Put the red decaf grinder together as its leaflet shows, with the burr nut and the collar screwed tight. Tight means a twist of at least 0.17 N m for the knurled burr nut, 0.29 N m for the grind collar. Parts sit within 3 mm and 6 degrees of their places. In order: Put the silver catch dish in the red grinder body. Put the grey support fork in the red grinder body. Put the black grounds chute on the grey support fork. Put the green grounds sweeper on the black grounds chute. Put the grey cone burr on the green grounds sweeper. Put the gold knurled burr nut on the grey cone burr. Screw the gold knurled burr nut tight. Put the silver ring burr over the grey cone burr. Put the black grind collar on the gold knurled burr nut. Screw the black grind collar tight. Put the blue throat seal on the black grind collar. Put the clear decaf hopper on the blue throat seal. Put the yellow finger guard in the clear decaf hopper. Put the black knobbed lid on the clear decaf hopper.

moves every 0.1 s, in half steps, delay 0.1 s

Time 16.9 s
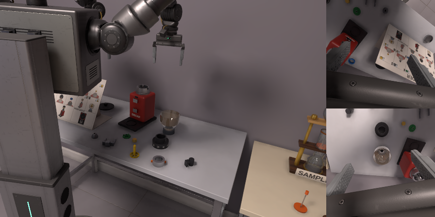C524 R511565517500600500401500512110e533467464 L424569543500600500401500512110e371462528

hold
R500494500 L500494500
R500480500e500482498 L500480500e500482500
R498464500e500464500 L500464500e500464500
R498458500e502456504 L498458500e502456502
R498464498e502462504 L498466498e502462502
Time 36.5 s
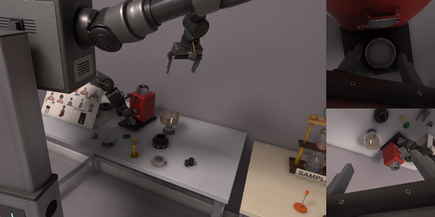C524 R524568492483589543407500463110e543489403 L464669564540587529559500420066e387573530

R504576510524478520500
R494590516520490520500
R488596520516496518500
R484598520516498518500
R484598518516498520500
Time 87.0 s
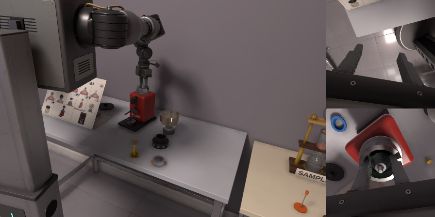C524 R479622586499600500558500418035e491529530 L336593553500600500560499420066e280503543

R492428474502498498500
R485438446502494500500
R482482414500486500500
R490512404500482500500
R496536400498480500500
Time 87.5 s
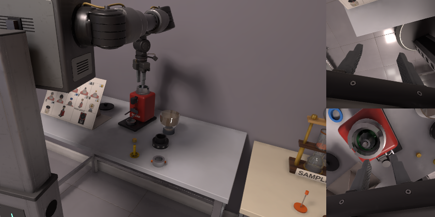C524 R476611573500600501563501422038e502520525 L336593552501600500560500420066e280503543

R498552402498480500500e557520469
R498560404498478500500
R496562404498478500500
R496568408498480502500
R496574414500480502500
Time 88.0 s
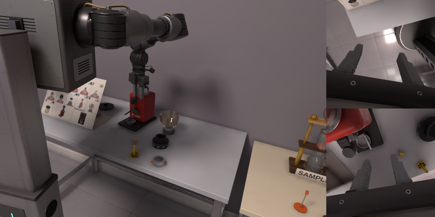C524 R475625549500600501576500436038e517525517 L336593552501600500560500420066e280503543

R497580422500480500500
R497582428498478500500
R497586434498480500500e504556486
R497588436500480500500
R497580446500484500500
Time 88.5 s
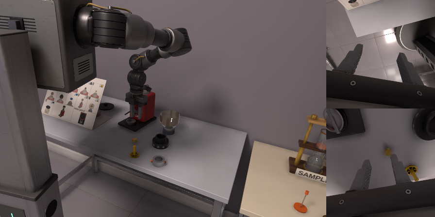C524 R475647530500600500587500451038e521540512 L336593552500600500560500420066e280503543

R499570456500488500500
R499550472
R500532486
R500514496
R500506498
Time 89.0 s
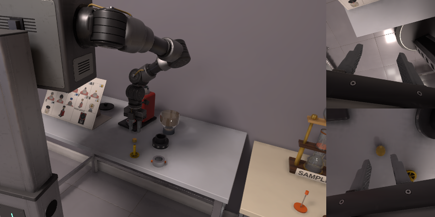C524 R474660522500600500590500457038e520551508 L336593552500600500560500420066e280503543

hold
hold
hold
R500506500
R500518500500498500500
R498536498
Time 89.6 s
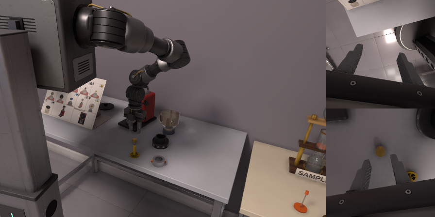C524 R474662522500600500590500457038e520552508 L336593552500600500560500420066e280503543

R500548498
R500552500
R500548500
R500536500502500500500
R500524498
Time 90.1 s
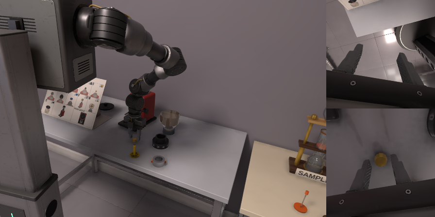C524 R474674521500600500591500458038e517560507 L336593552500600500560500420066e280503543

R500512500
hold
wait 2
R500500500500500500462
hold
hold
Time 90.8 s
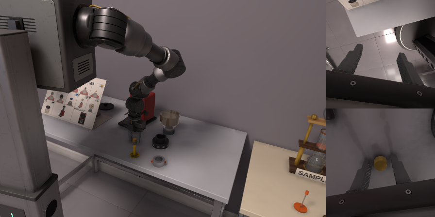C524 R474676521500600500591500458038e516563506 L336593552500600500560500420066e280503543

hold
hold
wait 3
R500490500e502488506
R500476500
R498454510
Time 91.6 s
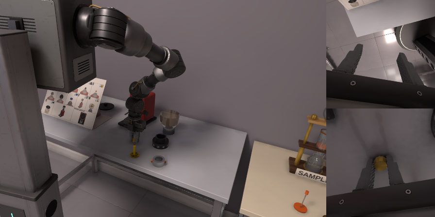C524 R474675521500600500591500458023e516562507 L336593552500600500560500420066e280503543

R498436520500496500500
R497420534500472500500
R497414544498446500500
R497410554498430500500e487416538
R499412558498426500500
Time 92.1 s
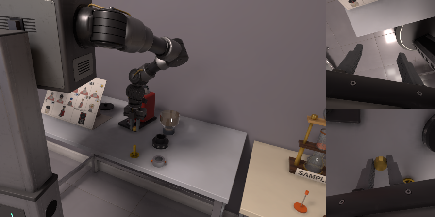C524 R474659528500600501597500476023e518549511 L336593552500600500560500420066e280503543

R499412560500424500500
R501414560500424500500
R505412564500424500500
R509416566500426500500e488436514
R511420570500426500500e484442510
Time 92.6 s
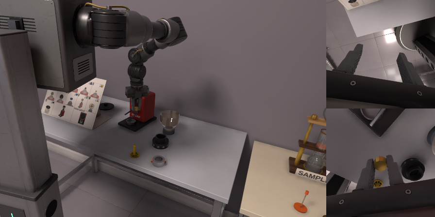C524 R474636543500600500591500542023e515528518 L336593552500600500560500420066e280503543

R511426574500426500500e478448512
R513432582500424500500e468444517
R514438586500424500500
R514448594500430498500e448470525
R510458596502440498500e444492527
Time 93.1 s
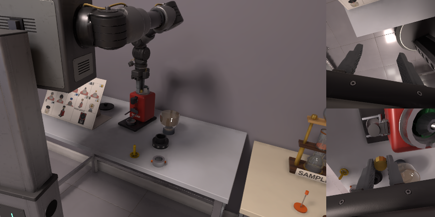C524 R477617563499600499545501589023e508513522 L336593552500600500560500420066e280503543

R508474586500464500500
R505482576
R503494554e454522521
R501502532502500498500e470524513
R500504512
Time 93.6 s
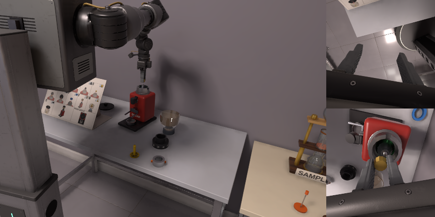C524 R479610584499600499518501598023e493515529 L336593552500600500560500420066e280503543

R502500504
hold
hold
hold
R498502498
R498506498
